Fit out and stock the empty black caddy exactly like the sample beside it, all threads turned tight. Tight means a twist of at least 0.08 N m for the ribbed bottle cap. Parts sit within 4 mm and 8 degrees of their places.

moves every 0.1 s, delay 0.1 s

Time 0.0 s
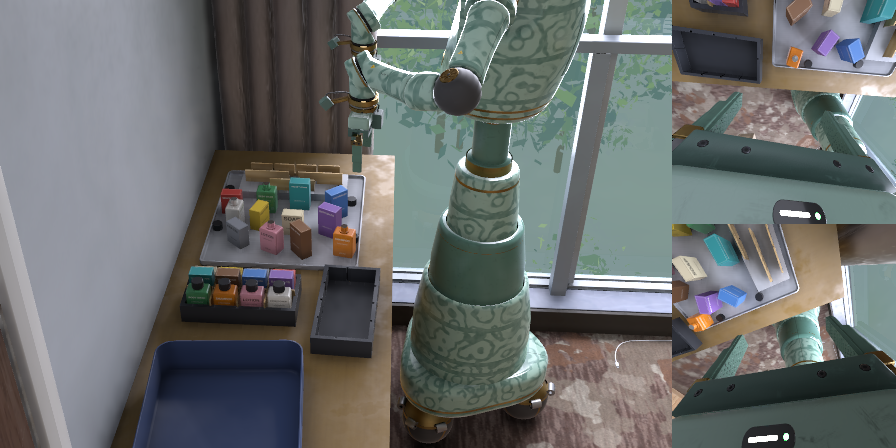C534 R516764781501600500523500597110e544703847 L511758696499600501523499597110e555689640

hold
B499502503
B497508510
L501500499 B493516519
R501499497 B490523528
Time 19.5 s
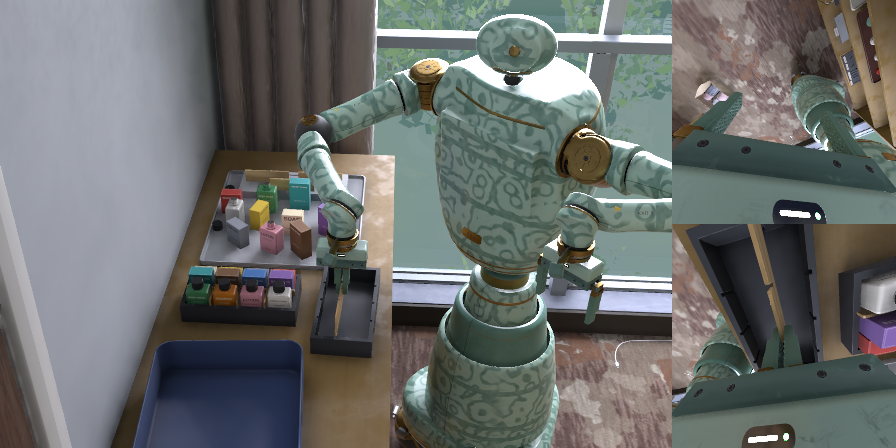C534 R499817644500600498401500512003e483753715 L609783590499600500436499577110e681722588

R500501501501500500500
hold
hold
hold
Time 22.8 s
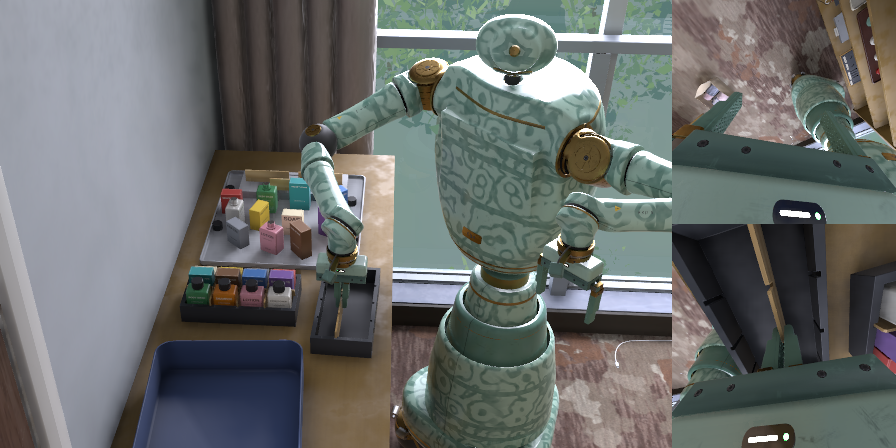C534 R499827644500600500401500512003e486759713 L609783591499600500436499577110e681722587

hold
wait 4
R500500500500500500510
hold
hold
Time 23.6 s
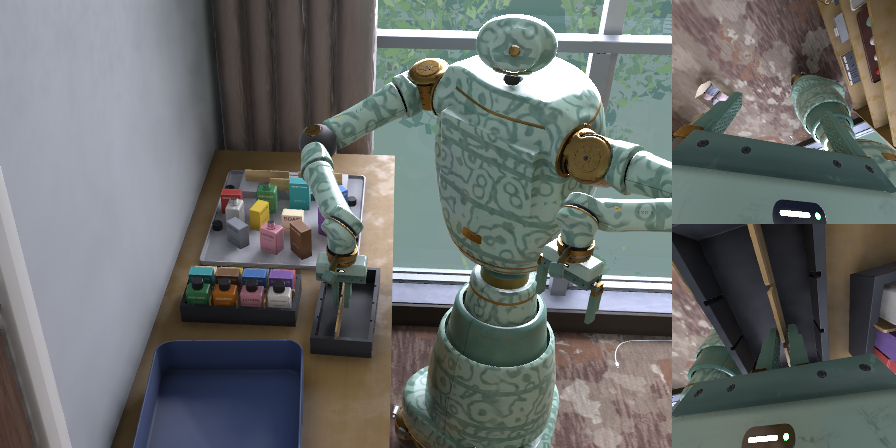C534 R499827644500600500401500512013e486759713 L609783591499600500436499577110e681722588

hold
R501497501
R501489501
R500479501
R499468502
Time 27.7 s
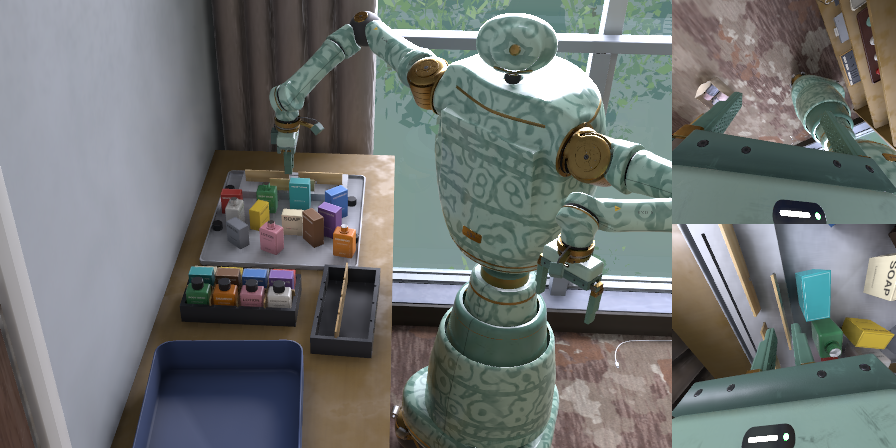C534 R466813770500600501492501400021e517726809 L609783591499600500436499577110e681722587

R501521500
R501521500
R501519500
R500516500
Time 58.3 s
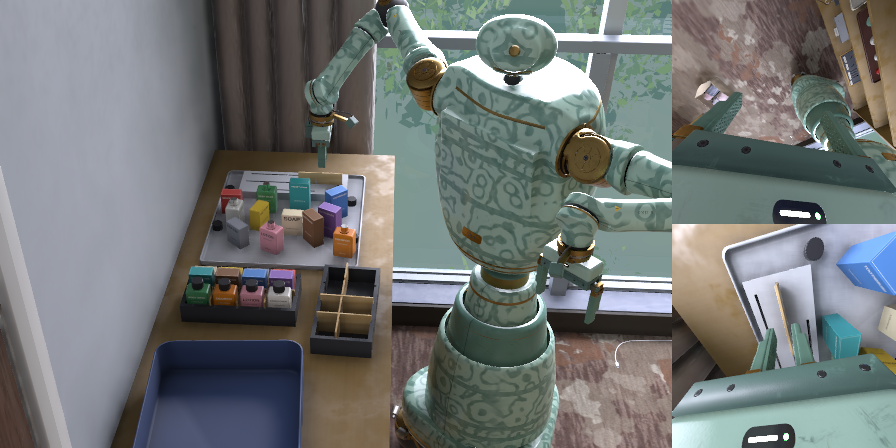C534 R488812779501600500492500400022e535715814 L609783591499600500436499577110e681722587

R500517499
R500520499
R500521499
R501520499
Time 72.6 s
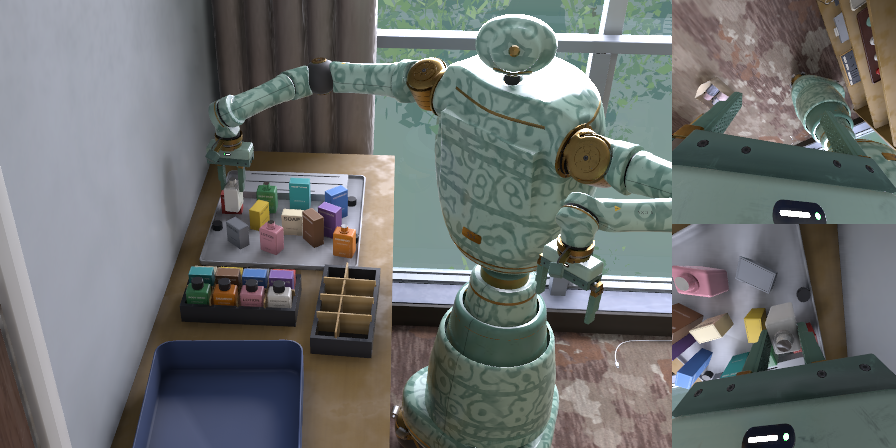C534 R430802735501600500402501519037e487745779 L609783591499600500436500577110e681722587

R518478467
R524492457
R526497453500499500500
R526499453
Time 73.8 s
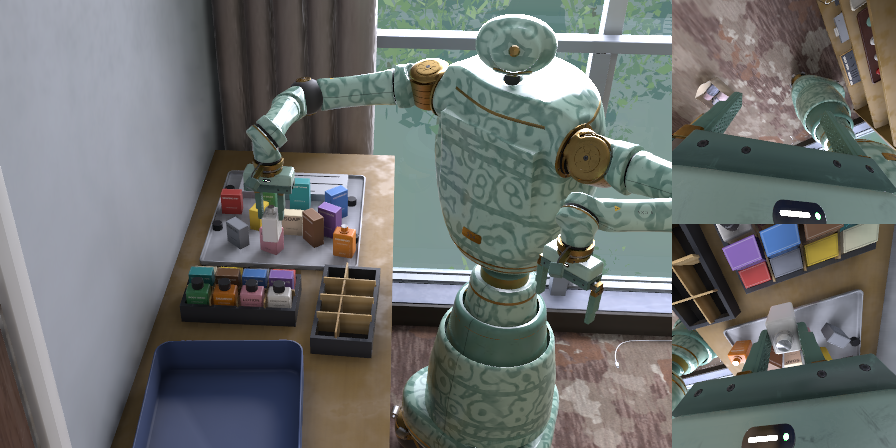C534 R459792680501600501401501515037e478746748 L609783591499600500436500577110e681722587

R526499453499499501500
R526499453
R527499453499499500500
R527499453
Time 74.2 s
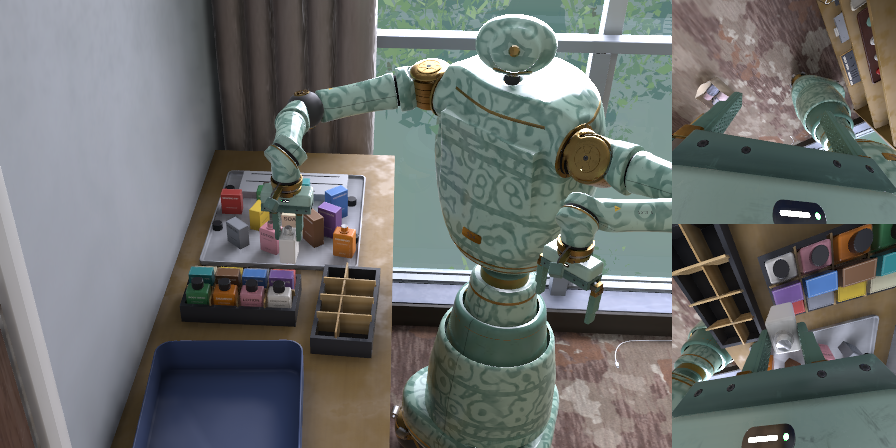C534 R470792659500600501401500514037e478745729 L609783591499600500436500577110e681722587

R527499453500499500500
R526499453
R526500453499499500500
R524506458
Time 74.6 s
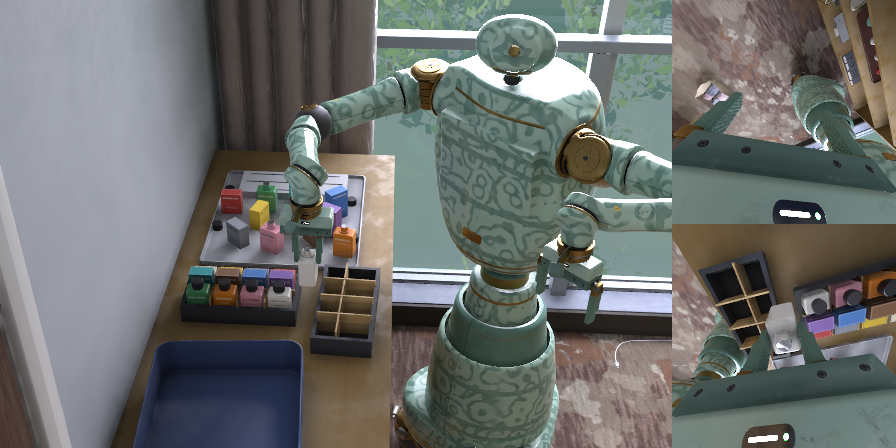C534 R483792635501600502401501513037e486744704 L609783590499600500436500577110e681722587

R520517465
R513524477
R505525490
R501520499
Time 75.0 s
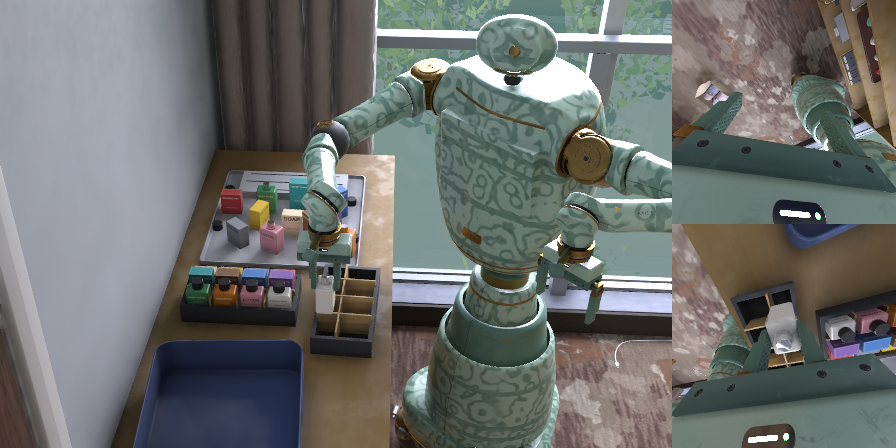C534 R490798622501600501401501512037e493747694 L609783590499600500436499577110e681722587

R499509502
hold
hold
R499500499
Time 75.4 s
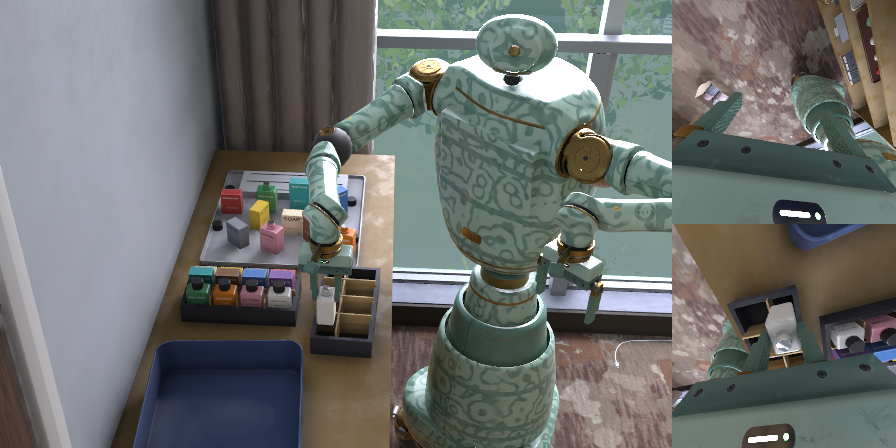C534 R490804622501600500401501512037e494750693 L609783591499600500436499577110e681722588

R499501499
R500506499500500501500
R500512500
R501518501
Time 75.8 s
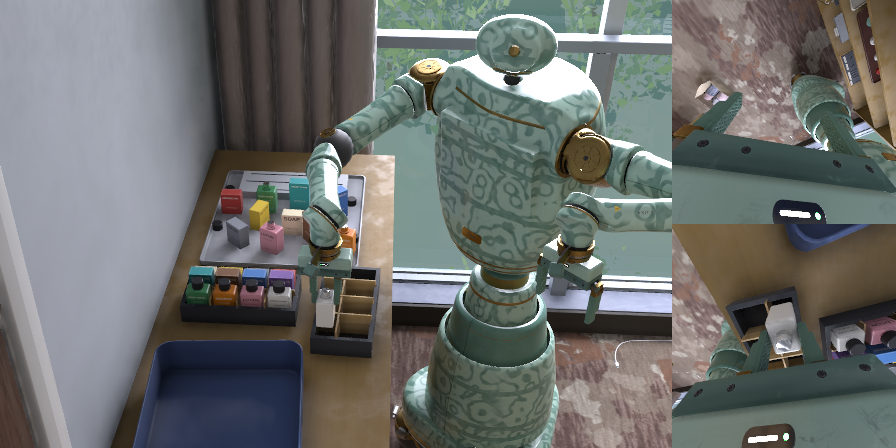C534 R490807621500600501401500512037e495751693 L609783591499600500436499577110e681722588

R501522502
R500524501500500500500
R500525501
R500518500
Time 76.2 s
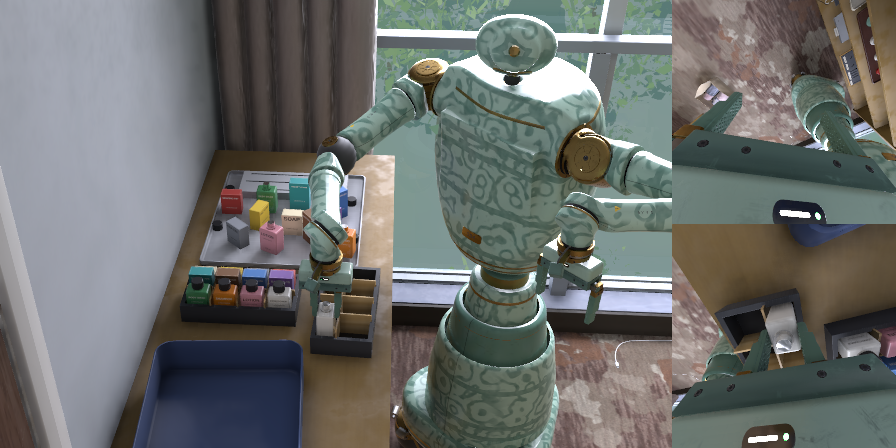C534 R490817621500600501401500512037e497757693 L609783591499600500436499577110e681722588

R500509500
hold
hold
hold
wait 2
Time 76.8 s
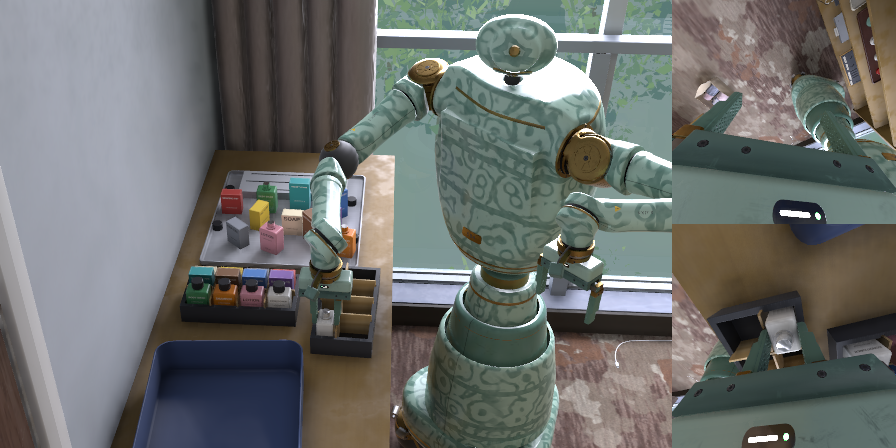C534 R490820621500600501401500512037e498758693 L609783591499600500436499577110e681722588

R501500500500500500510
R501501500500500500506
hold
R500501501
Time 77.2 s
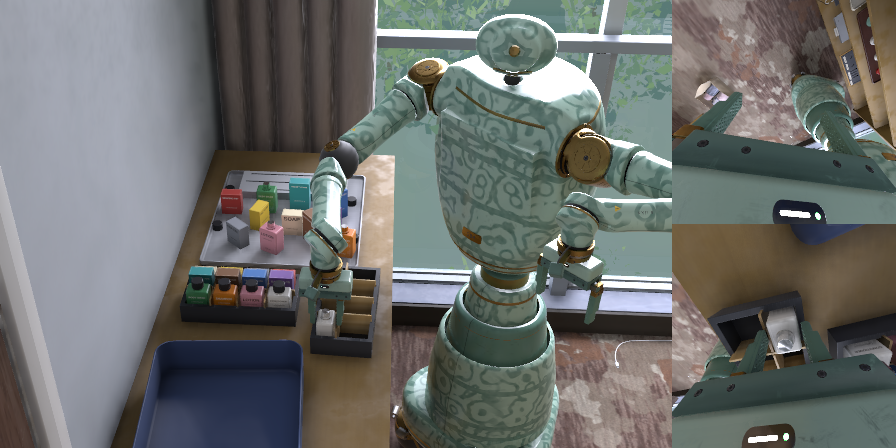C534 R490820621500600500401500512043e498758692 L609783591499600500436499577110e681722588

hold
R500494501
R500485501
R498474505
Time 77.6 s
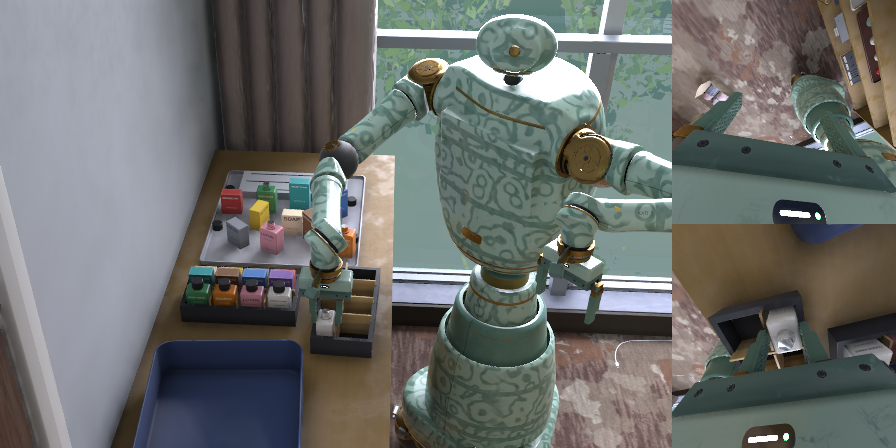C534 R490819621500600501401500512043e498758693 L609783591499600500436499577110e681722587

R495467513
R489472526500498500500
R483485539500495500511
R482496543501491499500
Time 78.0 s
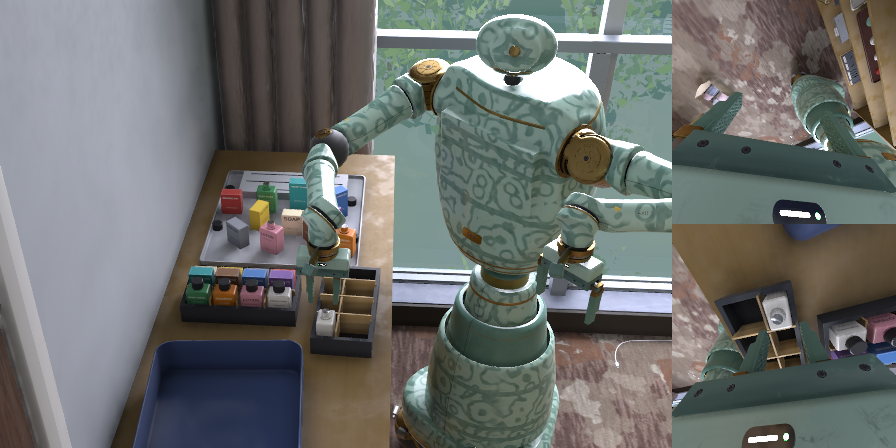C534 R487806629500600500401500510043e488753704 L609783590499600500436499577110e681722588

R483499542501486499500
R484500540501483500500
R484500539501482500500
R484500539501481500500e492507537
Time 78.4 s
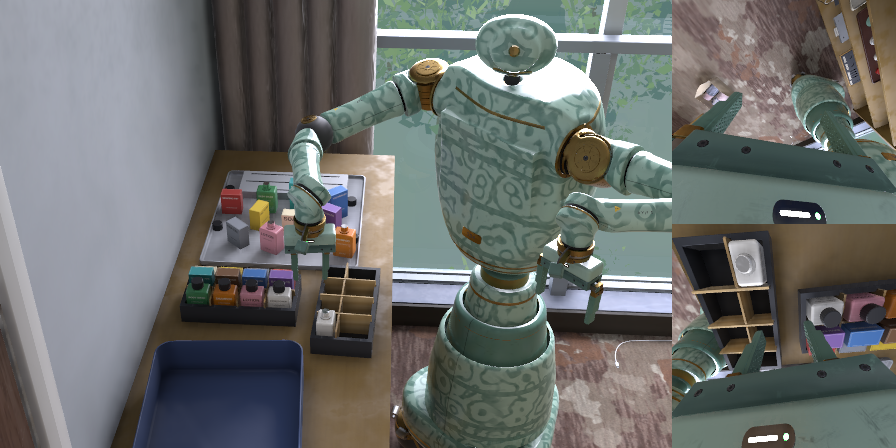C534 R481806645500600500400500492054e483754717 L609783591499600500436499577110e681722588

R485500538500482500500
R485500538500482500500
R484500538501482500500
R484500538501482500500
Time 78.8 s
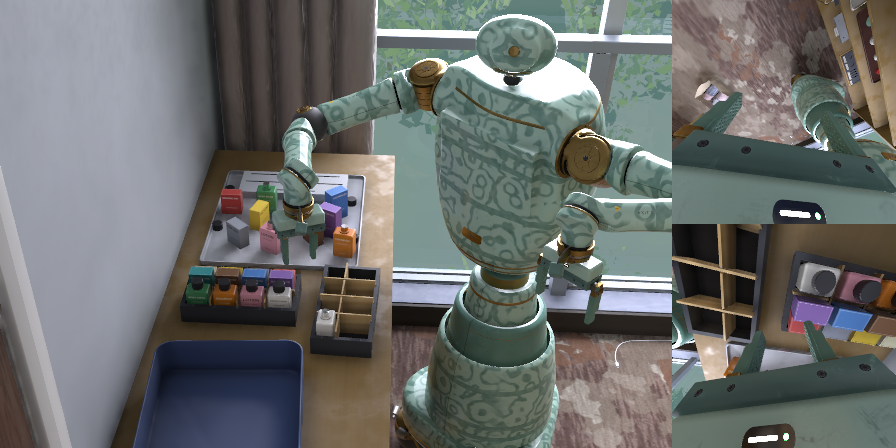C534 R473806664500600500408500461054e480756738 L609783591499600500436499577110e681722588

R485500538501482499500
R485500538500483499500
R485500538500483500500
R485500537501482500500
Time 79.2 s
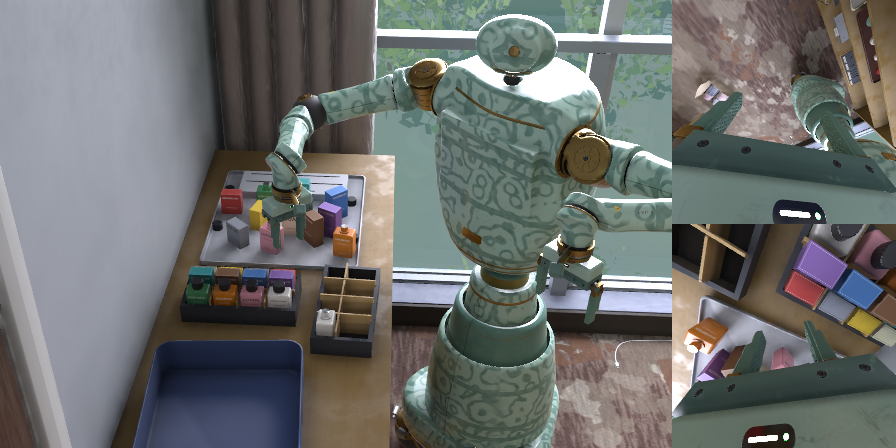C534 R467806679501600500420501440054e480756750 L609783591499600500436499577110e681722588

R484500538501481500500
R484500539500482500500
R484500540500483500500
R486500535500487500500
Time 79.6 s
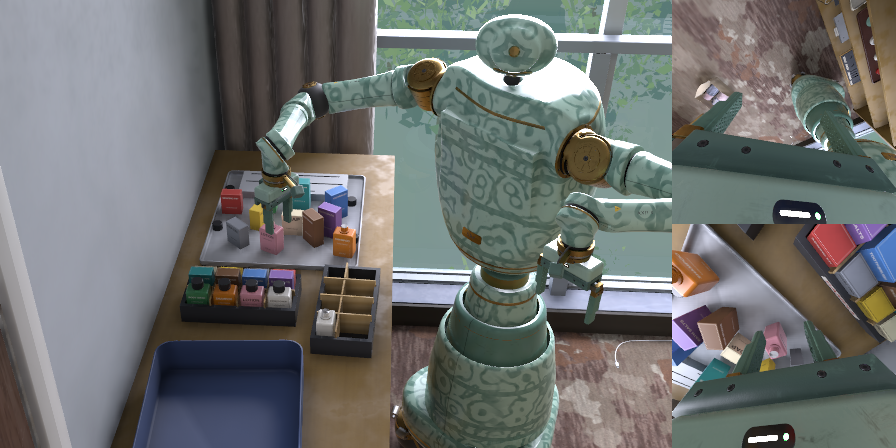C534 R461806696501600500439500421054e483754764 L609783591499600500436499577110e681722588

R489500528500493500500
R493499518501497500500
hold
hold
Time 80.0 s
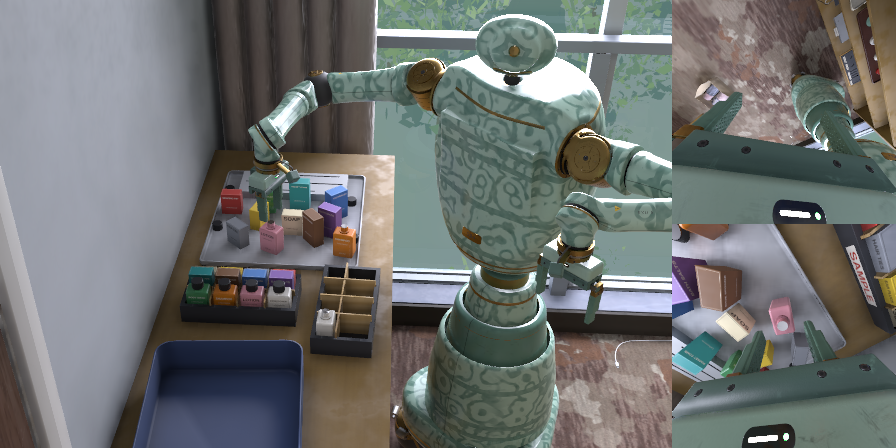C534 R456806708501600500450501413054e486752773 L609783591499600500436499577110e681722588

R500500500
hold
hold
R501509500500501500500
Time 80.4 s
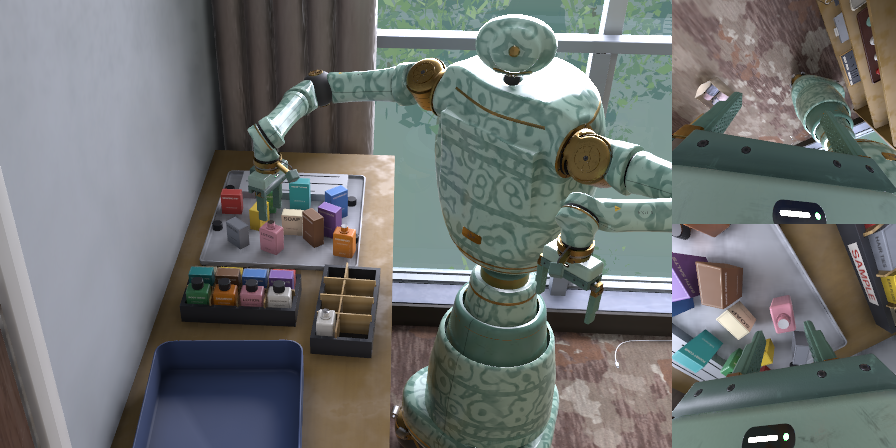C534 R456806708501600501450501413054e486752773 L609783591499600500436499577110e681722588

R501519501
R500523501499501500500
R500522501
R500520500
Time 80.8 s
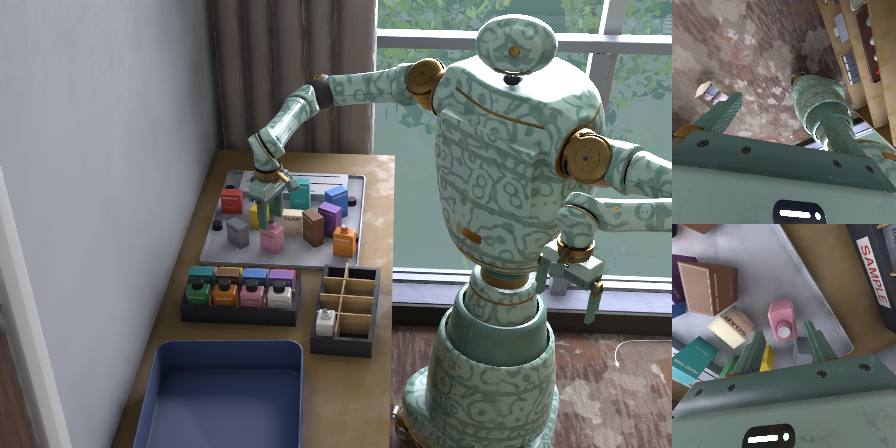C534 R456815709501600500449500414054e487755773 L609783591499600500436499577110e681722588

R500517500
R501510500
R501503500
hold
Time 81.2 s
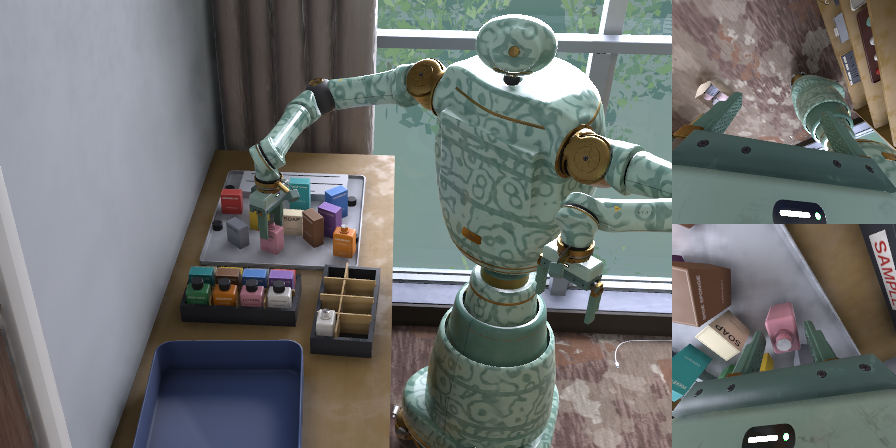C534 R456820709501600500449500414054e488757773 L609783591499600500436499577110e681722588

R500500500500500500480
hold
hold
hold
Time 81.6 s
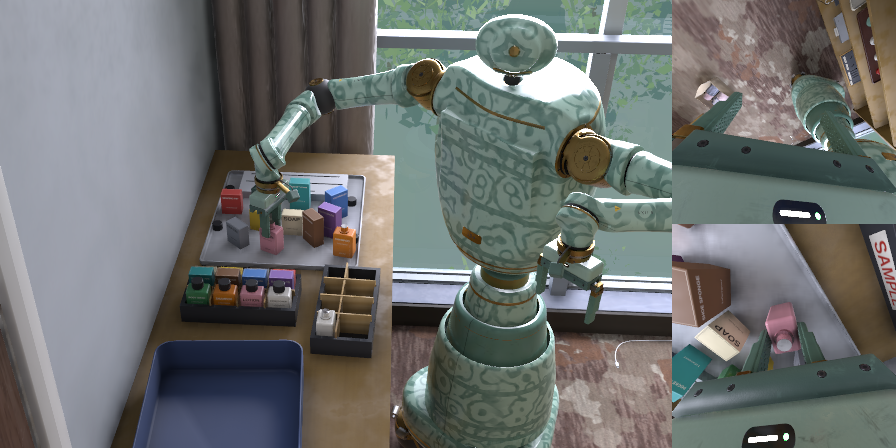C534 R456820709501600500449500414037e488757773 L609783591499600500436499577110e681722588

hold
R500499501500500500496
R500497501
R500489500
R501477500
R501463500
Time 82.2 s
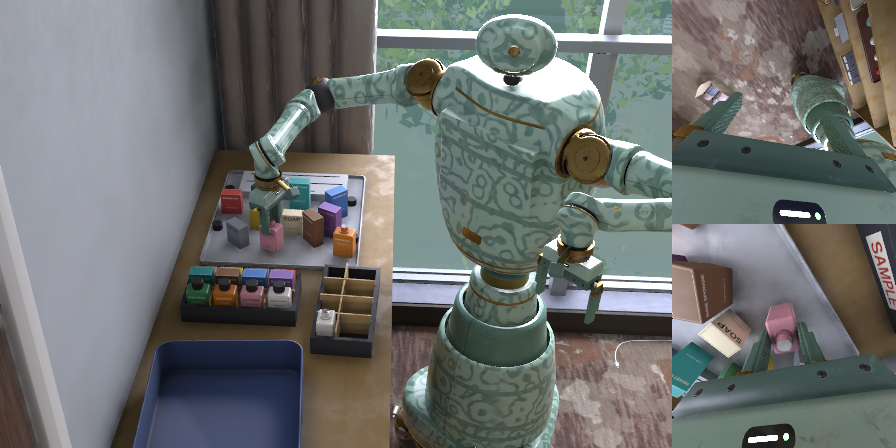C534 R456817709501600500449500414037e487756773 L609783591499600500436499577110e681722588

R501453500
R502451496
R505455490500501500500
R512469477500504500500
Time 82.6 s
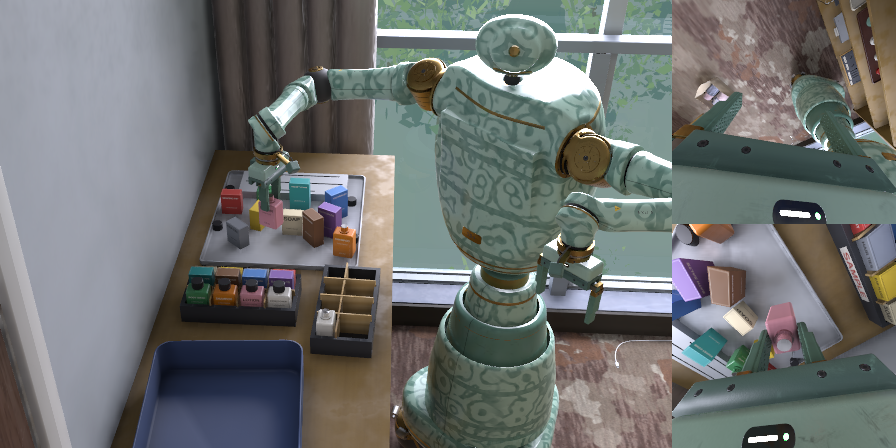C534 R457798707501600500449500414037e486749774 L609783591499600500436500577110e681722588

R518484466500508500500
R519494465501512500500
R517498469500516500500
R516500471499518500500
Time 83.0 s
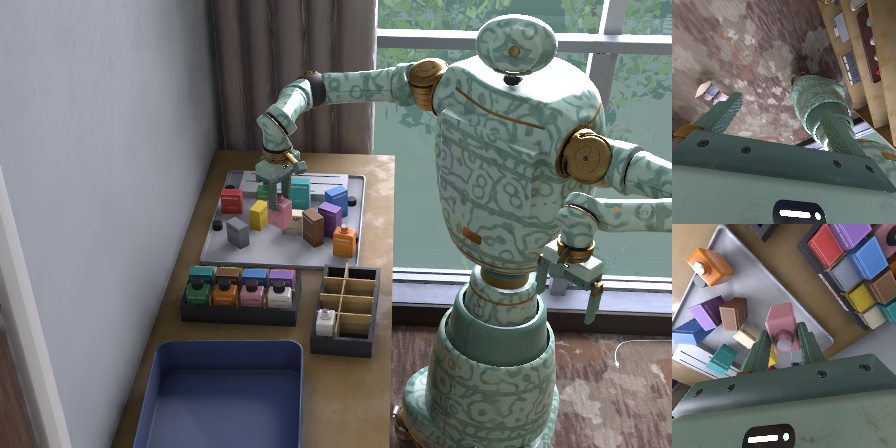C534 R464791692500600501434501425037e481748761 L609783590499600500436499577110e681722587

R516500471500518500500
R516499470500518500500
R516499471499518500500
R516499471499518500500
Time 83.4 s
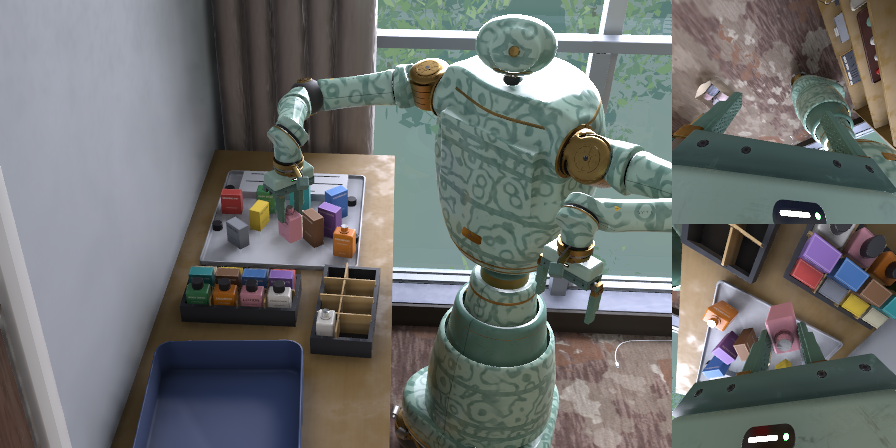C534 R470791680500600501418500443037e479747752 L609783591499600500436500577110e681722588

R516499471500518500500
R516499471500519500500e499499471
R515499471499518500500
R516499471499518500500
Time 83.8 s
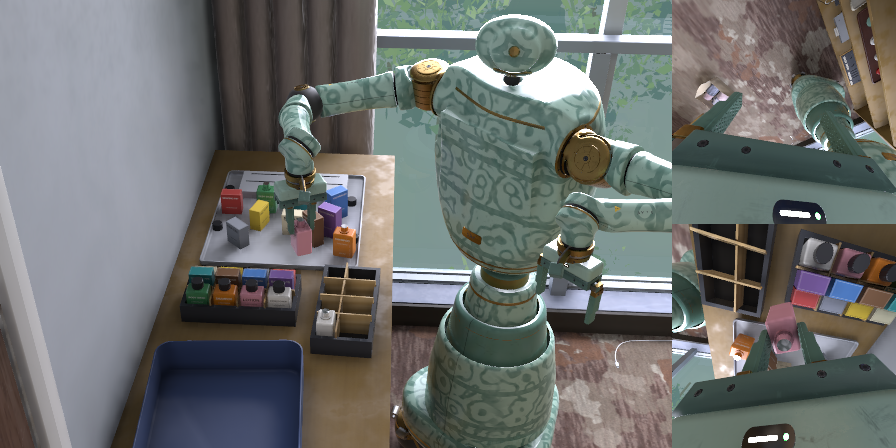C534 R478792666500600501404500471037e477746737 L609783590499600500436500577110e681722588

R516499471500518500500
R516499472500518500500
R516499471499518500500
R518500467499517500500
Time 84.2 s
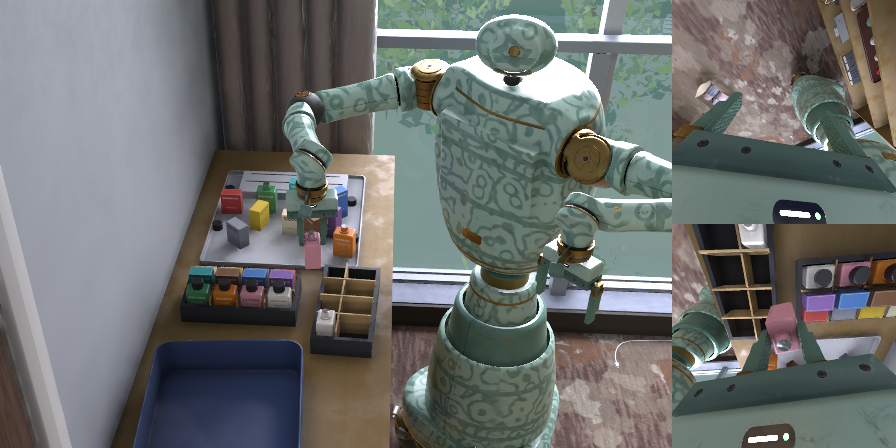C534 R484792653500600501400500499037e479743724 L609783591499600500436500577110e681722588

R519501464500514500500
R518511467500508500500
R515521473
R509526485
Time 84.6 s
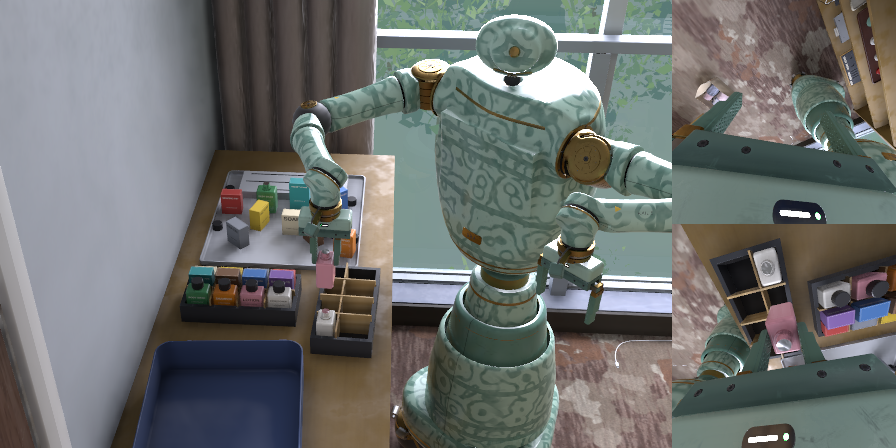C534 R492797638500600502401500513037e484745709 L609783590499600500436499577110e681722588

R502524496e506520497
R500514501
hold
hold
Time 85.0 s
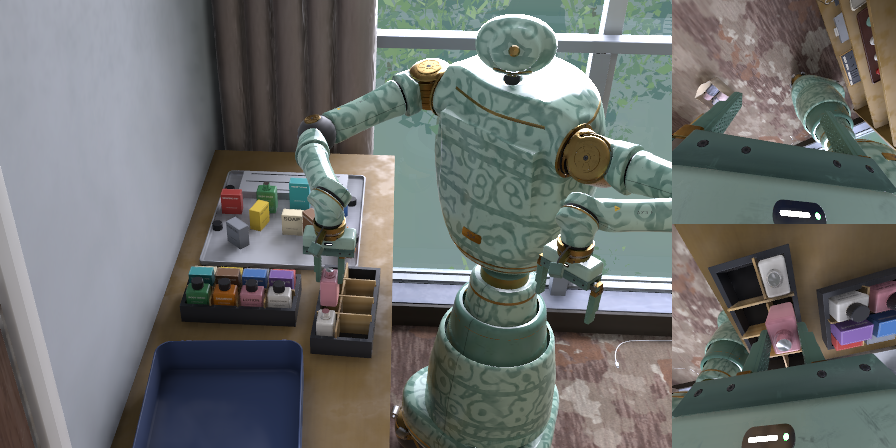C534 R492803637500600501401500513037e485750708 L609783591499600500436499577110e681722588

R500500500
hold
hold
R499499500
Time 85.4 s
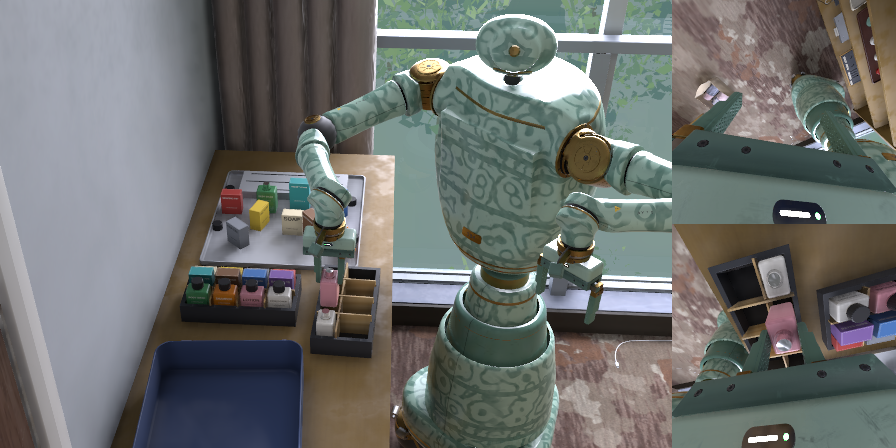C534 R492804637500600501401500512037e485750708 L609783591499600500436499577110e681722587

R499501500
R499506500
R500512500
R501518500
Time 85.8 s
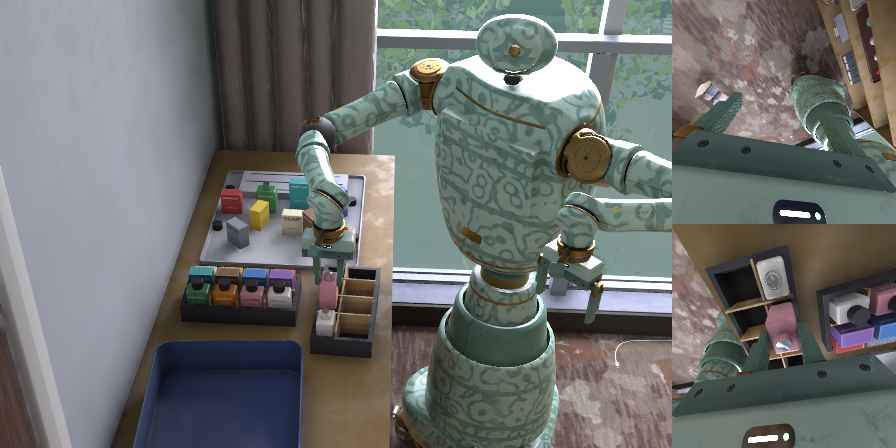C534 R492807637500600501401500512037e486752708 L609783591499600500436499577110e681722587

R501522500
R501524501
R500524501
R500518501
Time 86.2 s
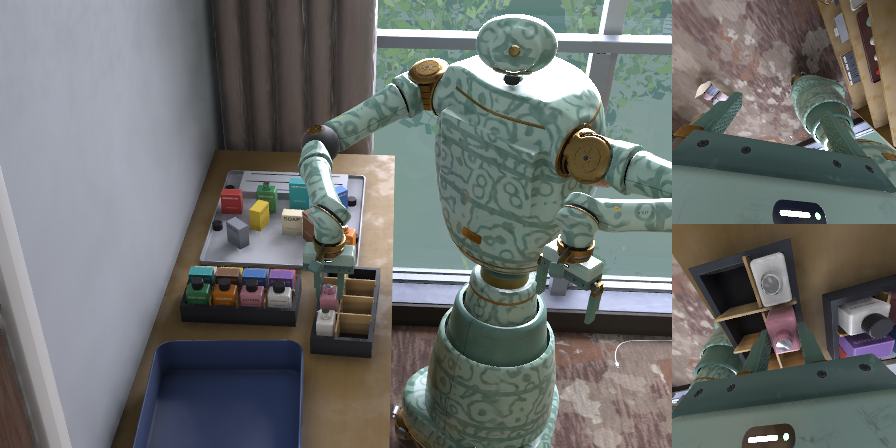C534 R492816637500600501401500512037e487756708 L609783591499600500436499577110e681722588

R500510500
R500503500
hold
hold
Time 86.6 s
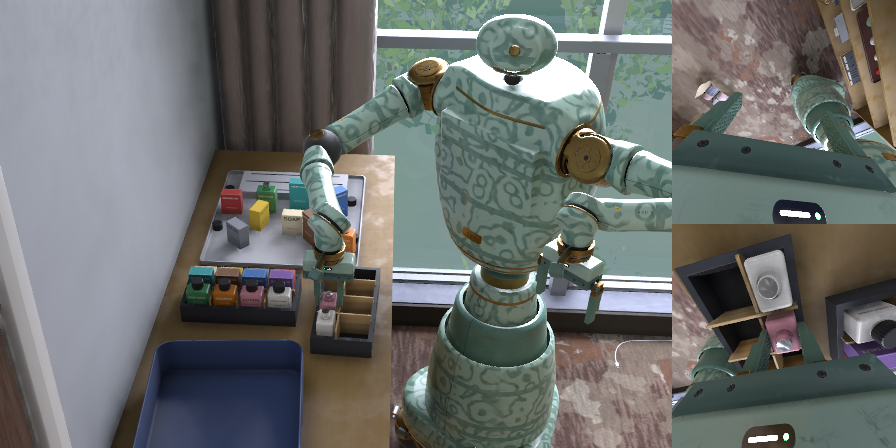C534 R492820637500600501401500512037e488759708 L609783591499600500436499577110e681722588

hold
hold
hold
R500499500
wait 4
R500500500500500500510
R500500501500500500506
hold
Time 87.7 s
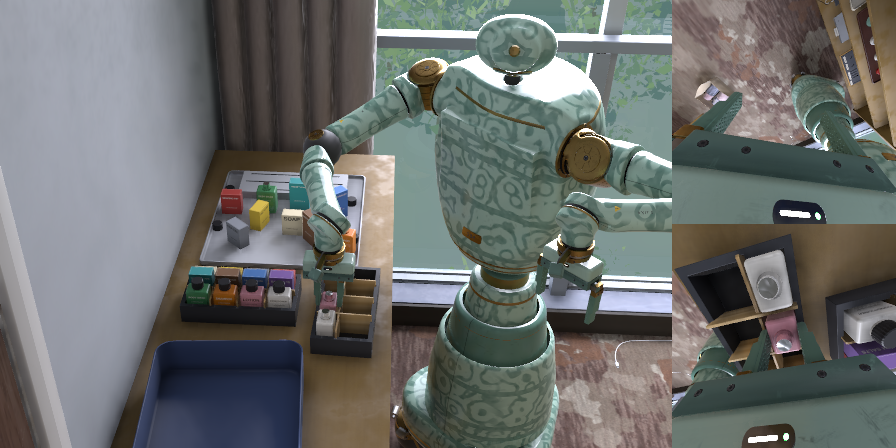C534 R492820637500600501401500512047e488759708 L609783591499600500436499577110e681722588

hold
R500495500
R501484500
R499474505
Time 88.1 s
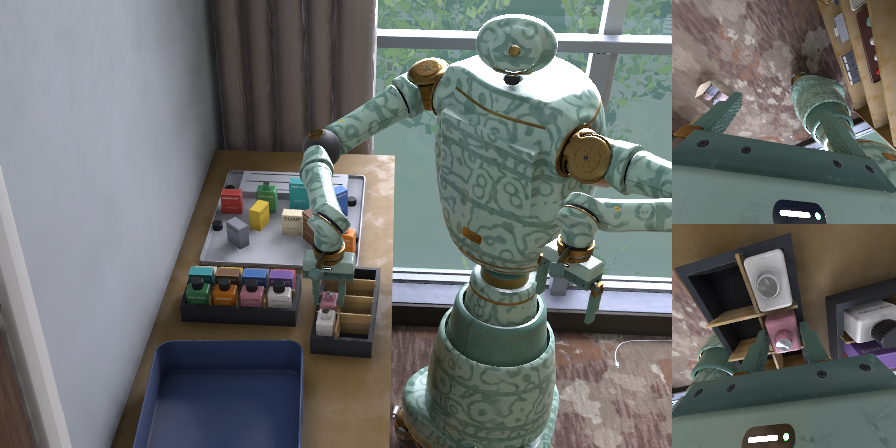C534 R492818637500600501401500512043e488758708 L609783591499600500436499577110e681722587

R494468516
R489472529500502500500
R485485542500505500500
R482496549500509499511
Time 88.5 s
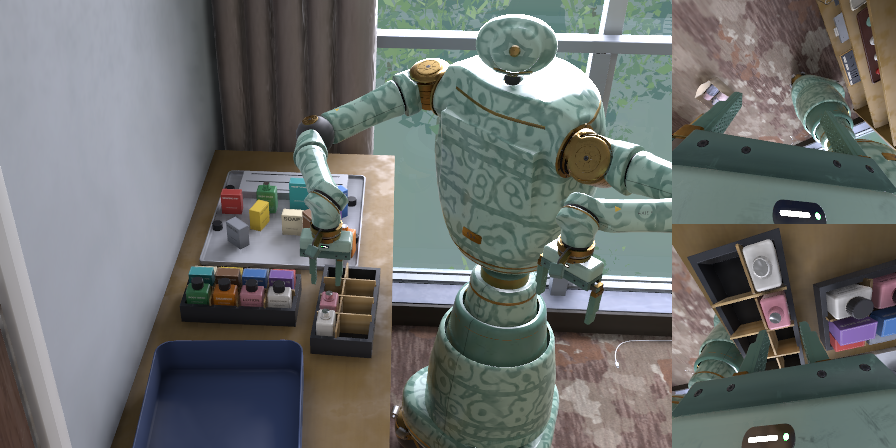C534 R490807644500600501401500514043e483752715 L609783590499600500436499577110e681722588

R482500548500515499500
R484500545500518500500
R485500544501520500500
R484500543501520499500
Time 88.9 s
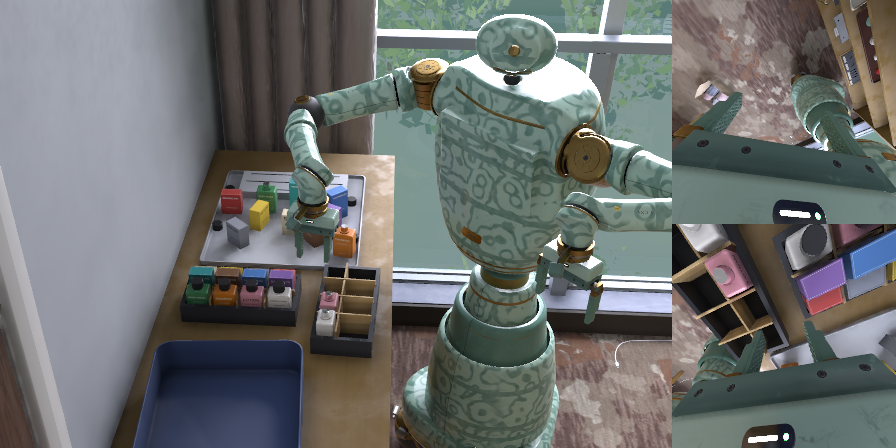C534 R482806666500600500407500536054e478749741 L609783591499600500436499577110e681722588

R484500543500520499500
R485500543500519500500
R485500542501519500500
R484500542501520500500
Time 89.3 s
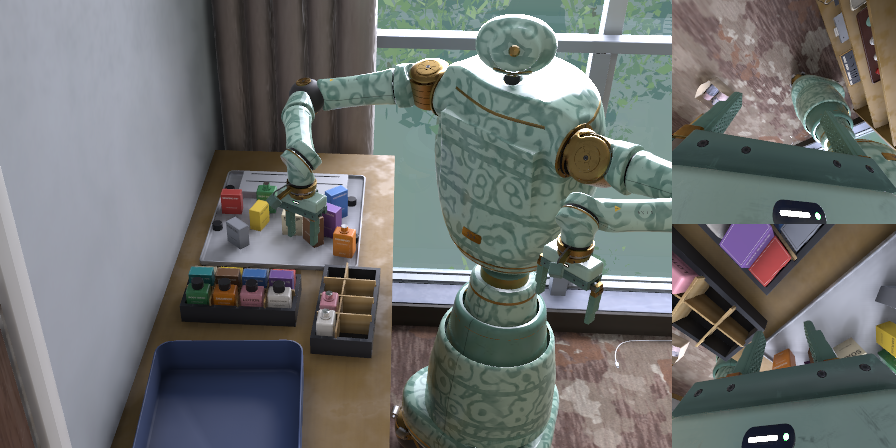C534 R476806683500600500420500560054e479747755 L609783591499600500436499577110e681722588

R485500542500519500500
R485500542500519500500
R484500542500519500500
R484499542500519500500
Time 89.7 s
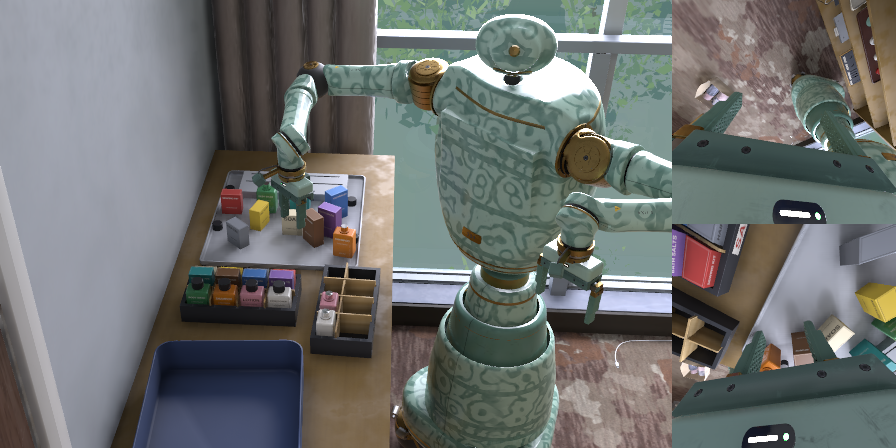C534 R469806701500600500441500581054e484743772 L609783591499600500436499577110e681722588

R485499542501519500500
R485500542501519500500
R484500543500520500500
R485500542500519500500
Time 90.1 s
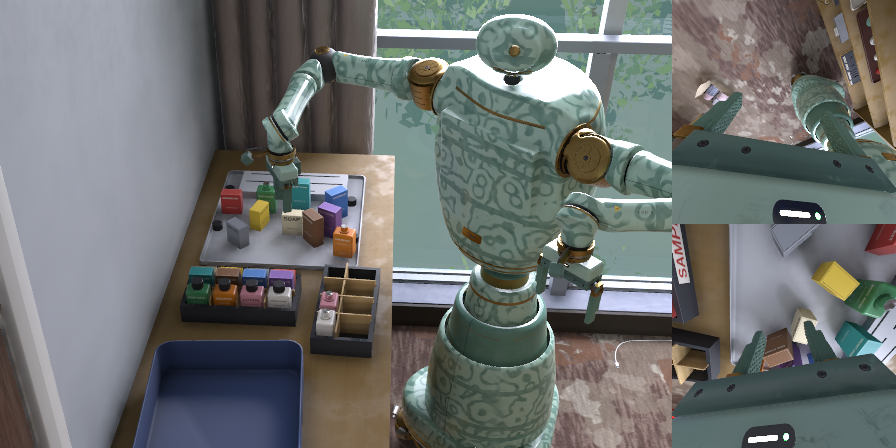C534 R463806720500600501467500594054e491739785 L609783591499600500436499577110e681722588

R485500542500519500500
R484499543500519500500
R483499545500518500500
R485500543500515500500
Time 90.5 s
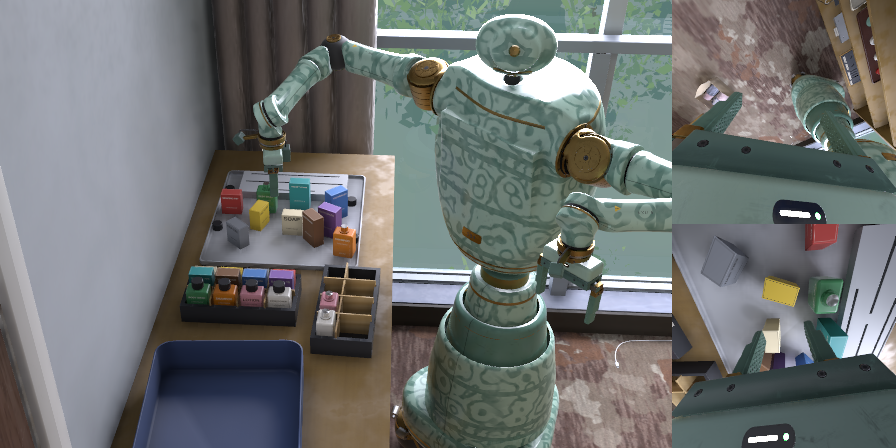C534 R455806741501600500499500600054e500734797 L609783591499600500436499577110e681722588

R488500534501509500500
R492499523
R496499510
R499500503500500500500
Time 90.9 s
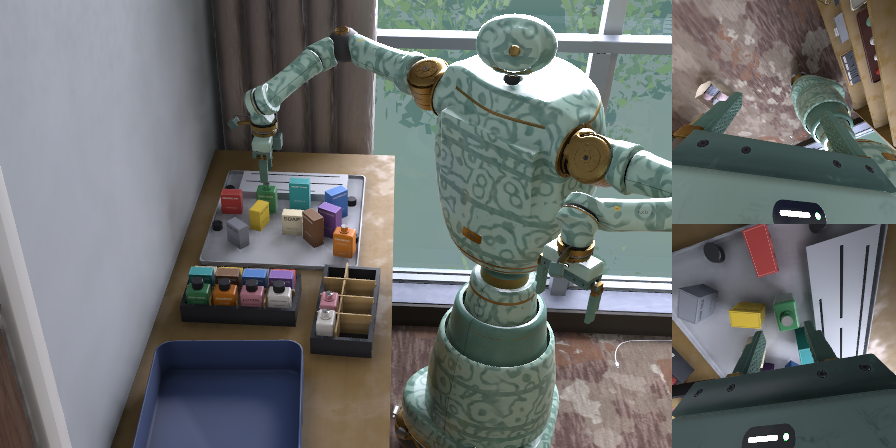C534 R451806754501600501511499599054e503732799 L609783591499600500436499577110e681722588

hold
hold
R500509500500501500500
R500518500500502500500
